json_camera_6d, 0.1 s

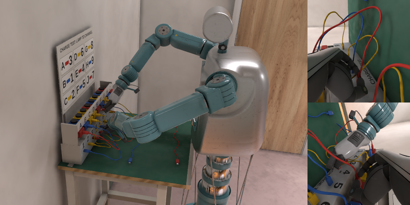R -241 40 1500, -61 69 38, -12 40 -91, 4, tips 18 33 106, 18 59 107, 7 45 62. L -254 152 1493, -73 53 43, -23 39 -89, 4, tips 17 -33 107, 18 -59 108, 6 -45 62. Base. Camera 847, 5 -90 -43
{"right": {"position": [-0.241, 0.040, 1.500], "rotation": [0.780, 0.604, 0.165, -0.118, 0.401, -0.908], "gripper": 0.004, "thumb": [0.018, 0.033, 0.106], "index": [0.018, 0.059, 0.107], "middle": [0.007, 0.045, 0.062]}, "left": {"position": [-0.254, 0.152, 1.493], "rotation": [0.642, 0.750, 0.163, -0.234, 0.393, -0.889], "gripper": 0.004, "thumb": [0.017, -0.033, 0.107], "index": [0.018, -0.059, 0.108], "middle": [0.006, -0.045, 0.062]}, "base": [0.000, 0.000, 0.000]}

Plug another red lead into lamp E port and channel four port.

{"right": {"position": [-0.241, 0.040, 1.501], "rotation": [0.780, 0.605, 0.163, -0.121, 0.401, -0.908], "gripper": 0.000, "thumb": [0.019, 0.040, 0.103], "index": [0.020, 0.053, 0.103], "middle": [0.007, 0.045, 0.063]}, "left": {"position": [-0.254, 0.152, 1.493], "rotation": [0.642, 0.749, 0.163, -0.233, 0.393, -0.890], "gripper": 0.000, "thumb": [0.018, -0.042, 0.103], "index": [0.019, -0.051, 0.104], "middle": [0.006, -0.045, 0.062]}, "base": [0.000, 0.000, 0.000]}
